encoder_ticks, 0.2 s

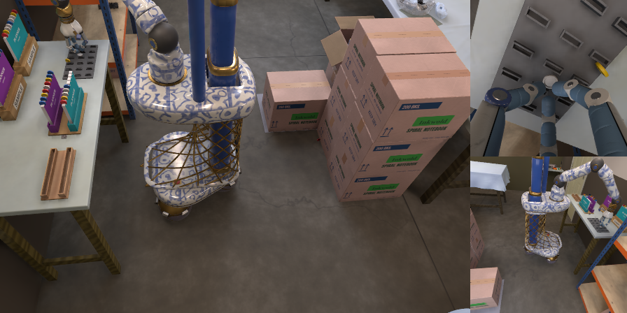R joints 48 50 17 88 -19 45 -23, 480 -311 807, -1 0 -100, 100 1 -1, 11, tips 0 -13 146, 12 7 146, -12 7 147. Torso joints 514. Base. Camera -21 1178 1915, -12 -58 -80, -99 12 6
2592,2616,2243,3052,1829,2563,1786,11,0,-13,146,12,7,146,-12,7,147,514,0,0,2048

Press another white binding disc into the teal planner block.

2587,2630,2238,3049,1826,2552,1790,4,0,-9,146,9,5,146,-8,4,147,514,0,0,2048
